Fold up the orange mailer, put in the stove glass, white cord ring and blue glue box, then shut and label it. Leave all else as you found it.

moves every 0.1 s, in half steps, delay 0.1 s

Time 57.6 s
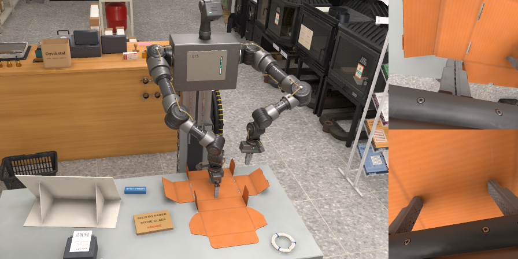C531 R543833650500600500480500598108e493731661 L587805672490599498403490480000e646709690

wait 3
L499502497
hold
hold
R497528505 L488502512503464499520
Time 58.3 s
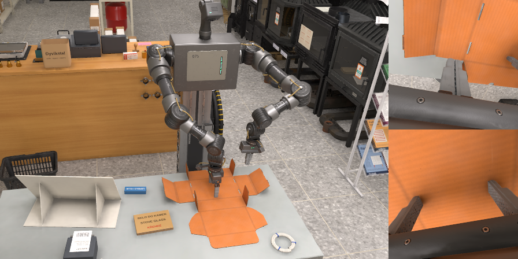C531 R543833650500600500480500598108e493731661 L587805672490599498402490480000e646709690

R497530505 L476504525507428497540
R497532505 L469508533509408496500
R497534505 L468508530510406495540e465522484
L471508529509406493540e462520482
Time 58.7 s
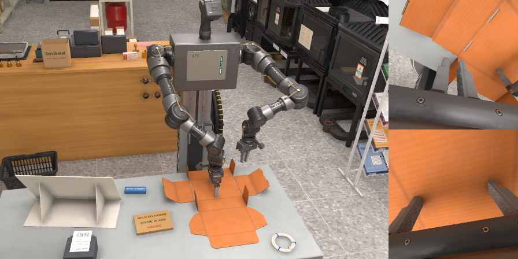C531 R543833650500600500480500598108e493731662 L581806679494600498429494430028e641713688

L471508529509408493540e460518481
L470508531509406496538e454504475
L468508530509408496539e456502476
L470518526508416495500e459508480
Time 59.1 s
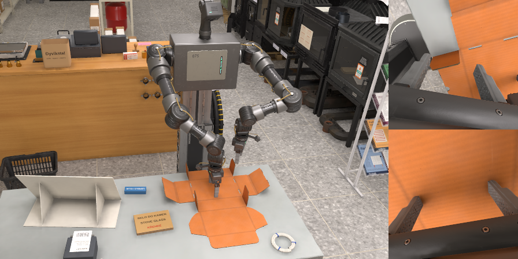C531 R543833650500600500480500598108e493731662 L575807686498600501486501401086e633715683

L477536523507428497500e463516487
L488558512504456498500
L497574501
L500568496
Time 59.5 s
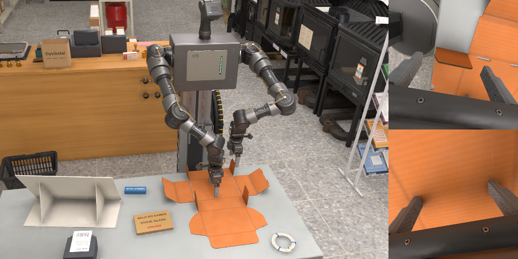C531 R543833650500600500480500598108e493731662 L571818689499600503520503402096e627722683

L503548495
L502524492
L503510488
L503502483
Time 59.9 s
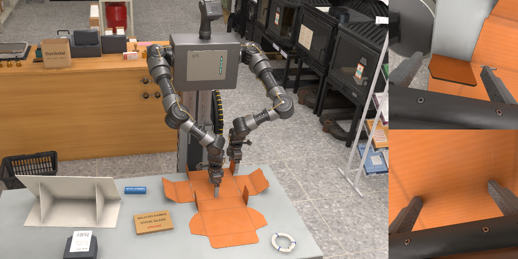C531 R543833650500600500480500598108e493731662 L572824689499600503519503402096e626726685

L503502483
L504502486
L503498488
L505492484
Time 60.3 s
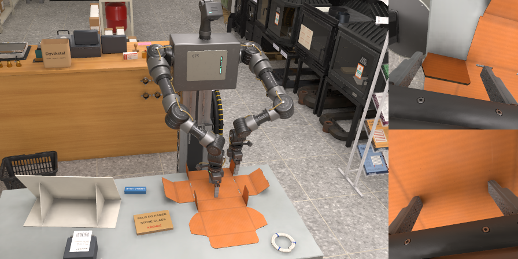C531 R543833650500600500480500598108e493731662 L572824687499600503519503402096e627725685

L504486481
L506482475
L507478469
L508474463
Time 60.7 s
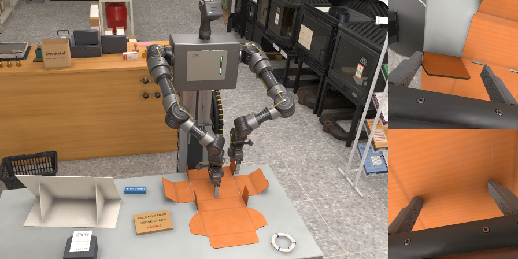C531 R543833650500600500480500598108e493731662 L573820684499600504519504402097e627722684

L508474456
L510476452
L510478448496500500500e500470488
L511484446492500498500
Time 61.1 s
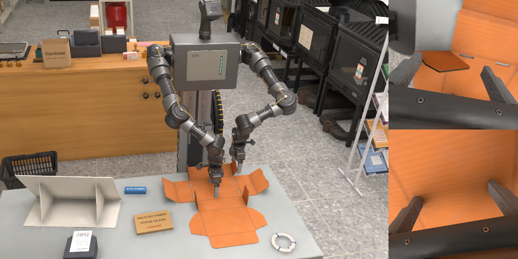C531 R543833650500600500480500598108e493731662 L574814676499600503519503402097e628717682

L511488443489500498492
L510496445489500498500
L509502447489498498482
L507508453490498497500
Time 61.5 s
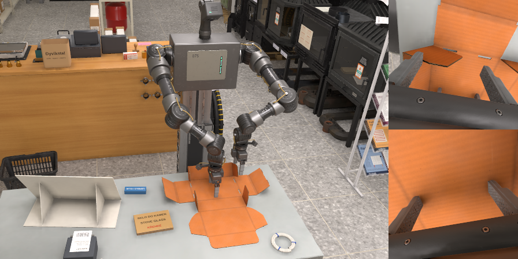C531 R543833650500600500480500598108e493731662 L576812667500600497519497402080e628714680

L507512462492500498492
L505518468
L506520475
L505516484
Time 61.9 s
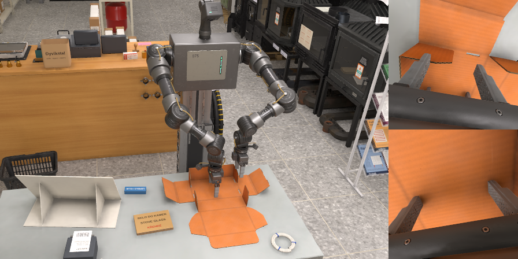C531 R543833650500600500480500598108e493731662 L576814661501600494519494402072e626714680

L502514492
hold
hold
R496496507502500501477
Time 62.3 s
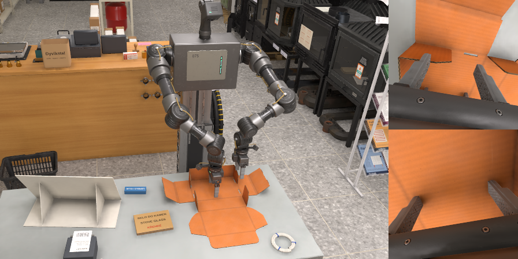C531 R543833650500600500480500598108e493731662 L577814661501600494519494402072e626714680

R493458508502500501460
R494420506498500499460
R493400512498500499460
R489398538500500500464e472432462
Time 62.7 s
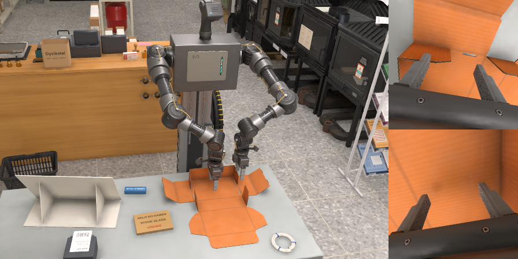C531 R542821652500600500480500598068e487725656 L577815660501600495519495402072e626714680

R483406562500500500472e483418462
R476444586e497434475
R476492598502500501482e508480495
R482554576e511530513
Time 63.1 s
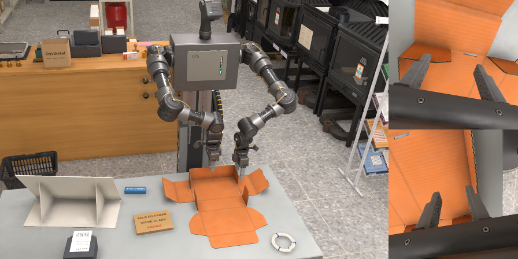C531 R538809668500600500480501598035e485714651 L577814660501600495519495402072e626714680

R490598540502500501495e510564527
R494610513
R498592503500500500470
R500554500
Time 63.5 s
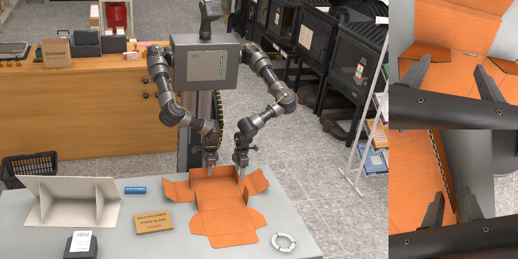C531 R536828673500600500481500598016e487727657 L577814660501600495519495402072e626714680

hold
R502502501
hold
R502506501
R502510501
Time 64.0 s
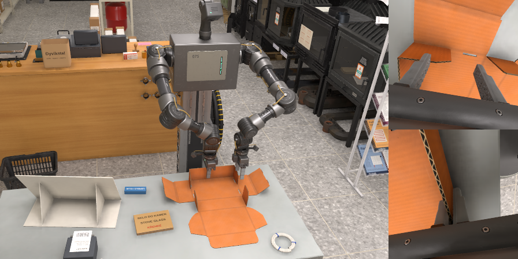C531 R536831673500600500480500598003e487728658 L577815660501600494519494402072e626714680

R502514501
R502518501
hold
hold
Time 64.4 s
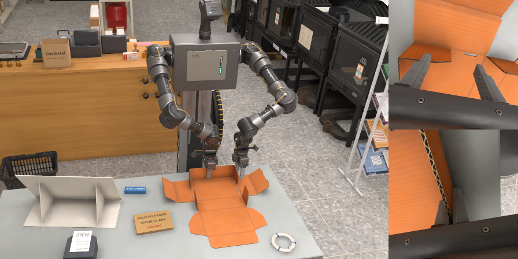C531 R536831673500600499480501598003e487728658 L577814660501600494519494402071e626714680

L505474484500500500510
L508446463500500500517
L516448428e494450482
L523478404502500501511
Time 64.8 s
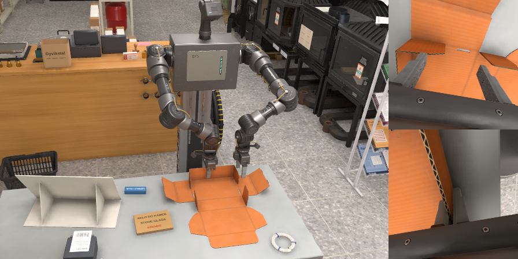C531 R536831673500600499480501598003e487728658 L578807654501600494519494402088e627708678

L526494387504500500500
L525502389504500500500
L518530415
L512562449
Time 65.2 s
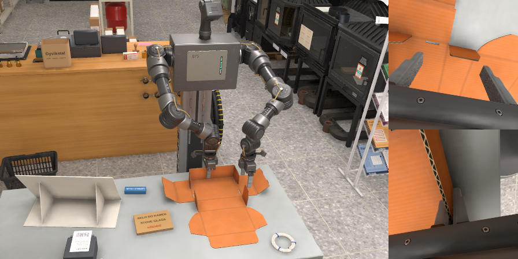C531 R536831673500600499480501598003e487728658 L583808633500600497519497402094e617707674

L506580478500500500500
L503576490500500500503
L503560499
L501538503
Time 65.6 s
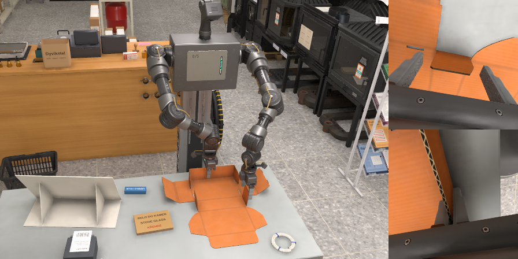C531 R536831673500600499480501598003e487728658 L583822630500600497519497402097e608718675

L498518508
L497508512
L499502513
L498500511
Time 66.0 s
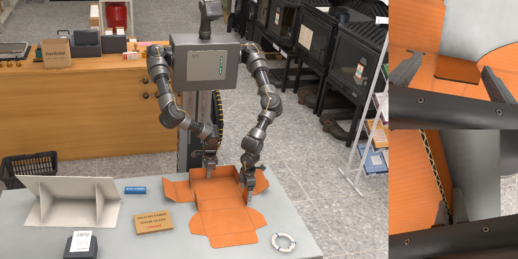C531 R536831673500600499480501598003e487728658 L583824633501600497519497402097e610719676

L499494509
L499488513
L498482520e525480501
L496478526502500501497e526478499
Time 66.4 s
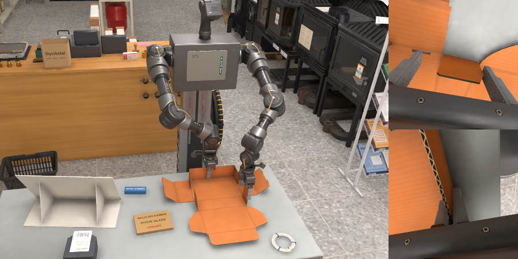C531 R536831673500600499480501598003e487728658 L582821635501600496519496402098e614717676

L495476535
L492476540
L493478543506500501500
L491482546509500501500
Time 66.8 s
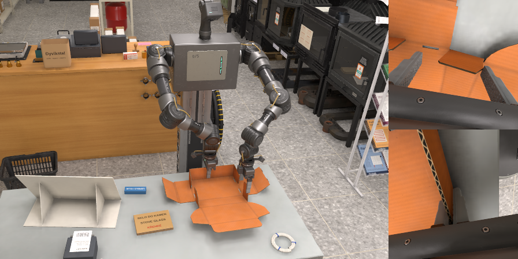C531 R536831674500600500479500598003e487728658 L581815641500600495520495402097e620713677

L490486552512500503500
L489492554512502503492
L491500550512502503500
L491506546514500504489
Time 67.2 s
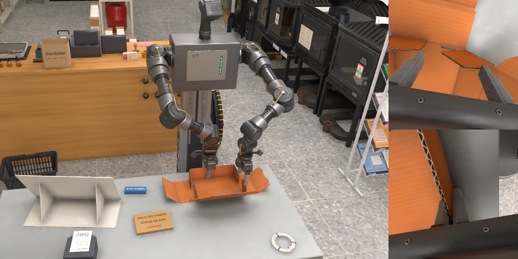C531 R536831674500600500479500598003e487728658 L579812650500600499519499402090e624711678

L491512541515500502500
L493518535513500501493
L493524526
L498524520506500501500
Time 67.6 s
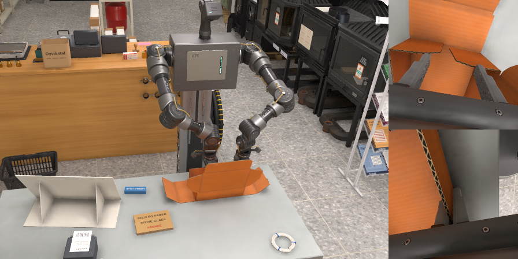C531 R536831674500600500479500598003e487728658 L577813657499600505519505402072e624713679

L500522512
L502520504
hold
hold
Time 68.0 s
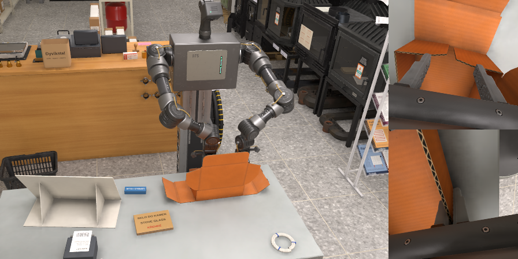C531 R536831674500600499479501598003e487729658 L577813659499600505519505402071e624714679

L503522502497498501509
R499514497502502501522 L502528508491494499500e508512507
R497504498502500501500 L502530508494496499500e501514505
R496488500503498502526 L504528500
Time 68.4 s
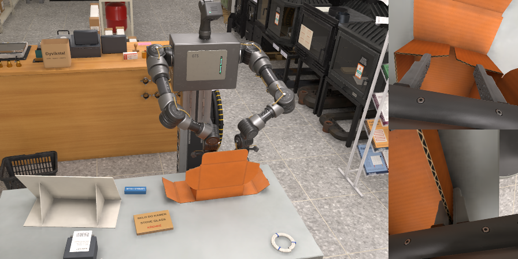C531 R536831674500600499479501598011e487729658 L576815661500600498522498402079e625715680

R498440496 L505530496
R497398493501496498500e489430463 L505534496
R476392481497482498500 L505536496
R450416467492466498491 L505538496
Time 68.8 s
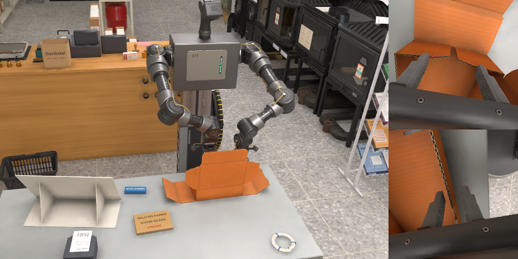C531 R534815674501600498473502596029e484717652 L576815660500600498522498402077e625715680

R419442449487446494500
R400462437481428493485
R398484434478414498500 L505538496
R411500435475406503495
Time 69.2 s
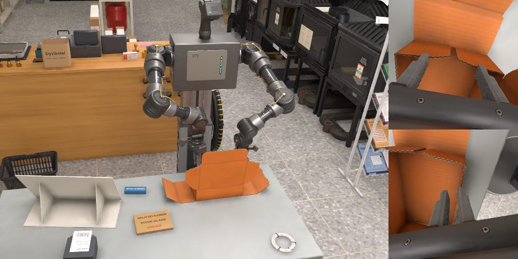C531 R515805664508599487433515573014e463707646 L576815660500600498521498402076e625715680

R423510437474404508500e402478499
R427512439474406508493e394478506
R429510443474410508500
R431510444475414506500
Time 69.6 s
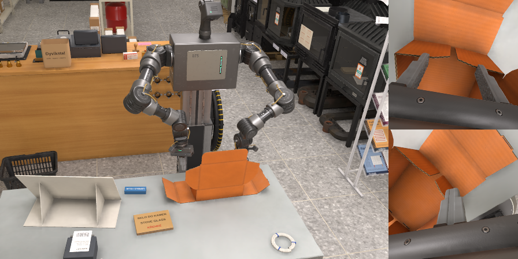C531 R500807654515596476403518513000e442703648 L576815660500600498522498402076e625715680

R428518438476428504500e369508543
R425530427477450503500e365534561
R420542416479474499500e383544567
R416552410482490499500
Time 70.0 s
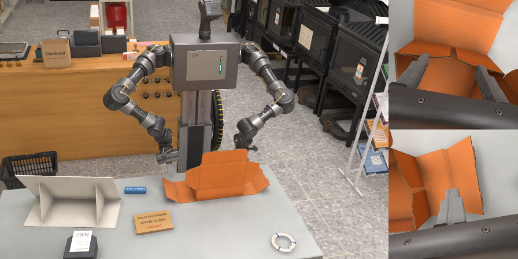C531 R484811641523592468405515474000e417708658 L576815660500600498521498402076e625715680

R446572430489494491500
R491598464499492483500
R535588496506484466500
R559550507511478451500
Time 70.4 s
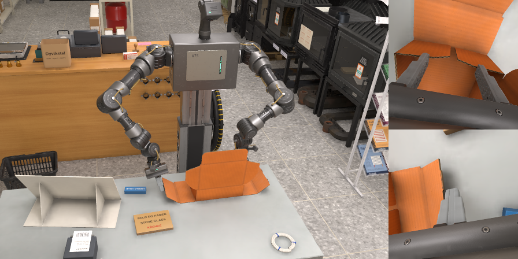C531 R479827633536587467409525467000e413719665 L576815660500600498521498402076e625715680

R562510509512474444500
R570492512514476450525
R561492507511482467500 L508538498
R541488494505490480540 L511538497
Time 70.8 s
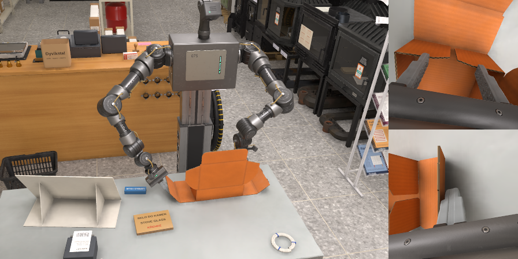C531 R489826635566573480428554457000e412725668 L576815660500600498521498402076e625715680

R527490493503494488540
R524492491503496490540 L508538498504498500500
R534490495504494489540
R548488498504494489525e521502489
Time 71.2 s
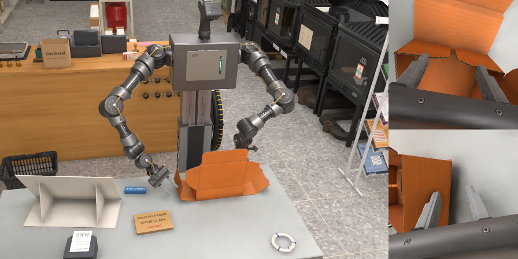C531 R493823634573567484434561455056e414725668 L576815660500600498522498402076e625715680

R558484505505496491500
R567480510503498495494
R567472510503498499500
R559464507
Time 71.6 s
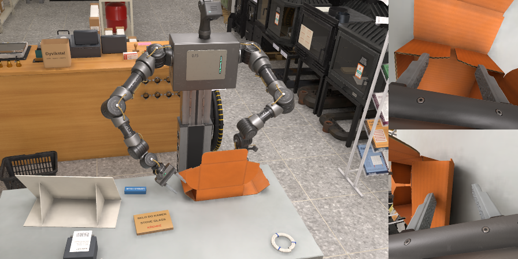C531 R504818637576563486438565455060e417725665 L576815660500600498522498402076e625715680

R554472511
R553492520
R553510528
R551516531502500501495
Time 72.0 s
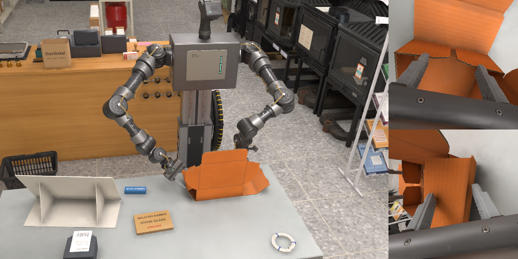C531 R514814641576564487438564455060e420724663 L576815660500600498522498402076e625715680

R544526520497510521500
R534536506490524552500e574494463 L508538498
R519540492484534572490
R506536487484534577487e639484448
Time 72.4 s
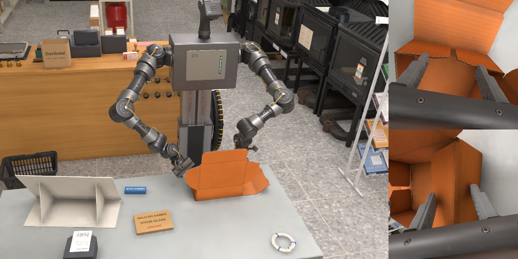C531 R520819645552581474417541462049e433725658 L576815660500600498522498402076e625715680

R499534483484532570476e658498462
R494526480486524555500
R495522481491516534490
R491522483498508520490
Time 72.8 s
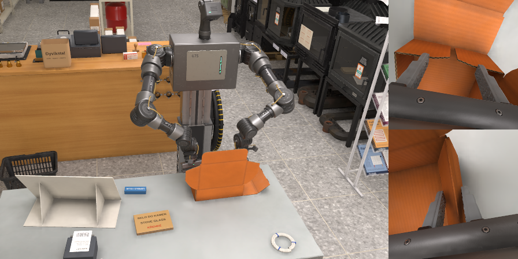C531 R518823643513590459403503476024e457725653 L576815660500600498522498402076e625715680

R488522481500504507490
R491518483501502503490
R493516484500500500491
R498520485
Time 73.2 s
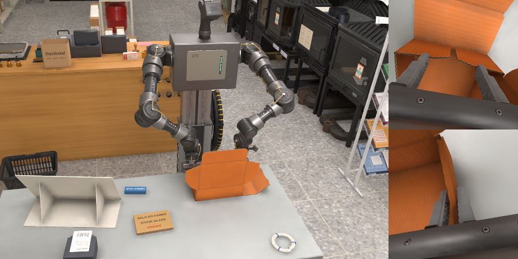C531 R517824643510591459403501478012e459726653 L576815660500600498522498402076e625715680

R499528486
R499536486
R500538488
R499538490
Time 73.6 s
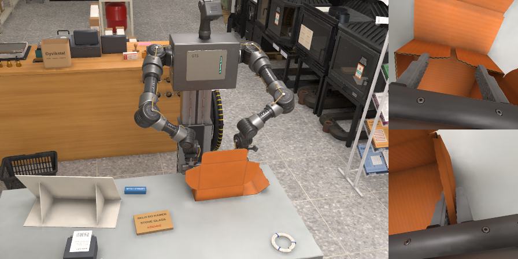C531 R516827642510590458403501478010e459728654 L576815660500600498522498402076e625715680

R501534491
R501532491
R501534491
R501532491
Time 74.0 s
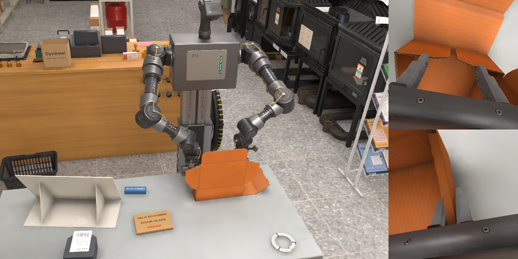C531 R516829642509591460402500478010e459729654 L576815660500600498522498402077e625715680

R502530489
hold
hold
hold
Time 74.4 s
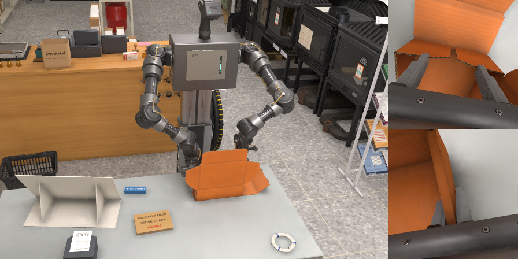C531 R516830643509592461402500478010e459729655 L576815660500600498522498402076e625715680

R501528491
R501530494
R500532496
R501534494
R501534494
R501534494
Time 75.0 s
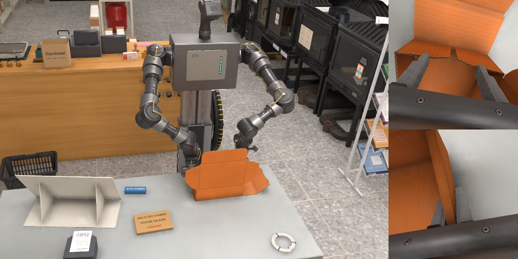C531 R516830643508592462402500478010e460729655 L576815660500600498522498402076e625715680

R501536494
hold
R501538491
R501538491
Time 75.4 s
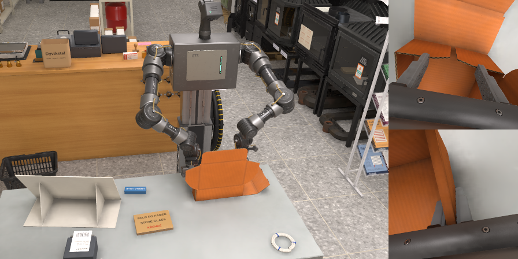C531 R516831643508593464402500478010e460729655 L576815660500600498522498402076e625715680

hold
hold
R501538494
R500540496
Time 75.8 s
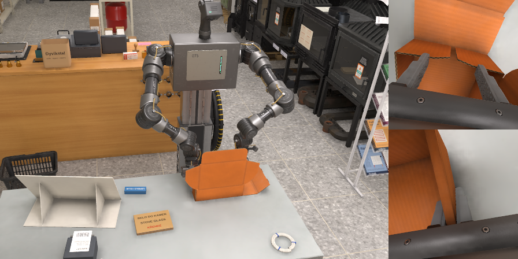C531 R516831643508593464402500478010e460729655 L576815660500600498522498402076e625715680

hold
R500542496
hold
hold
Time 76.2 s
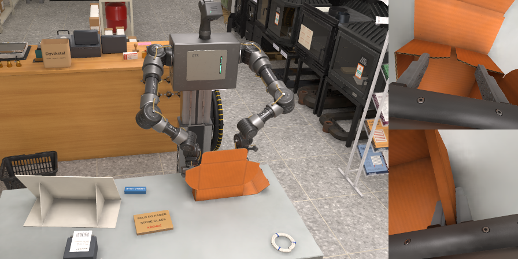C531 R516831643508593465402500478010e460729655 L576815660500600498522498402076e625715680

hold
R501536494486498496497 L512498500502508501487
R501532494485498498495 L520464505497518501465
R501528494 L539454509487538502500
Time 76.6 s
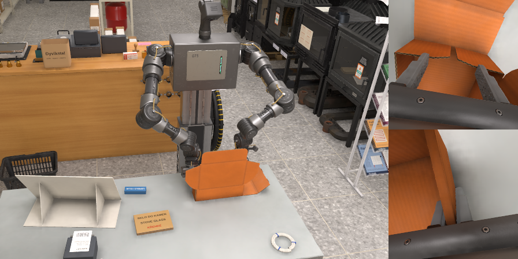C531 R516831644508593465402500478009e460730655 L577814661500600498519499402065e628713680

R501524494 L558466516478556501462e581460532
L568482522476566502500
L572488520475570499484
L581506509475578487500
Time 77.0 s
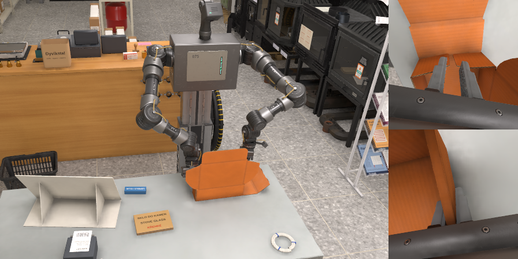C531 R516831644508593465403500478009e460729655 L588807665496599485480484403014e646706689

L584526499472588476495
L581536493474590470500e558504556
L581534493474588470493e555500559
L580532492474588470500
